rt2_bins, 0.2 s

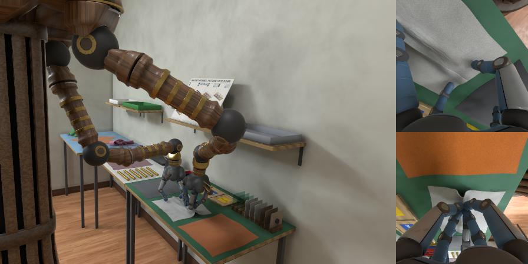R 591 -115 46, 3 20 -98, -61 78 14, 0, tips 0 -8 179, 15 3 177, 2 7 180, -10 1 178. L 608 69 18, 0 -2 -100, -99 16 0, 68, tips 0 44 178, 146 0 157, 0 -44 178, -146 0 157. Base. Camera -210 -1042 627, 65 74 -17, 76 -65 5

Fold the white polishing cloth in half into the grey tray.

0 128 128 128 128 128 128 255 128 128 128 128 128 128 128 128 128 128 128 128 128 128 128 128 128 128 167 128 128 128 127 128 128 128 129 128 128 128 128 128 128 128
